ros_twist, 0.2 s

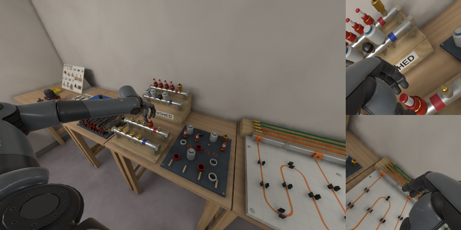R 401 -365 403, -1 0 -100, 100 0 -1, 96, tips 17 -13 122, 29 106 123, 6 107 125, -18 107 121. L 602 378 151, 0 0 -100, -100 7 0, 39, tips 17 -19 124, 26 -75 124, 6 -74 125, -13 -40 66. Base. Head 22 36. Camera 131 33 578, 75 30 -58, 37 -93 0

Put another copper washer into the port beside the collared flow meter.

right_twist: {linear: {x: 0.000, y: 0.000, z: 0.000}, angular: {x: 0.00, y: 0.00, z: 0.00}}
right_gripper: {position: 0.096}
right_thumb: {thumb_x: 0.000, thumb_y: 0.000, thumb_z: 0.000}
right_index: {index_x: 0.000, index_y: 0.000, index_z: 0.000}
right_middle: {middle_x: 0.000, middle_y: 0.000, middle_z: 0.000}
right_ring: {ring_x: 0.000, ring_y: 0.000, ring_z: 0.000}
left_twist: {linear: {x: 0.000, y: 0.002, z: 0.128}, angular: {x: 0.00, y: 0.00, z: 0.00}}
left_gripper: {position: 0.040}
left_thumb: {thumb_x: 0.000, thumb_y: 0.000, thumb_z: 0.000}
left_index: {index_x: 0.000, index_y: 0.000, index_z: 0.000}
left_middle: {middle_x: 0.000, middle_y: 0.000, middle_z: 0.000}
left_ring: {ring_x: 0.000, ring_y: 0.000, ring_z: 0.000}
cmd_vel: {linear: {x: 0.000, y: 0.000}, angular: {z: 0.00}}
head: {pan: 0.00, tilt: 0.00}
